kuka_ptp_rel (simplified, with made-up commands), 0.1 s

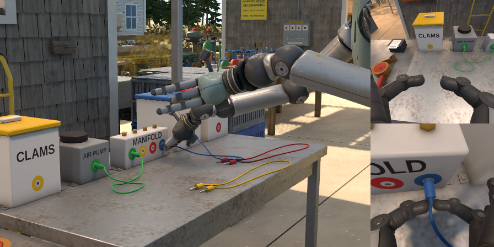R joints 40 20 -52 67 6 -69 149, 756 -249 844, 60 -39 -70, -41 -90 15, 3, tips 0 -13 128, 23 88 140, 0 8 130, -23 91 138. L joints -21 59 27 127 -37 -21 156, 576 387 1100, 90 -20 -39, -27 -95 -14, 22, tips 0 21 129, 23 -99 132, 0 -19 131, -23 -100 131. Torso joints 787. Base. Camera 261 1672 1286, 22 -96 -17, -98 -22 0

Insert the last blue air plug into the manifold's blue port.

R: PTP_REL {A1 -0.09, A2 0.17, A3 0.09, A4 0.60, A5 0.01, A6 -0.42, A7 -0.09}
R: GRIP(24.3)
R: SET_thumb({thumb_x 0.0, thumb_y -1.6, thumb_z -0.2})
R: SET_index({index_x 0.0, index_y 2.2, index_z -1.8})
R: SET_middle({middle_x 0.0, middle_y 2.4, middle_z 0.1})
R: SET_ring({ring_x 0.0, ring_y 3.6, ring_z -3.2})
SET_base({forward -0.3, left 0.1, turn_left -0.01})
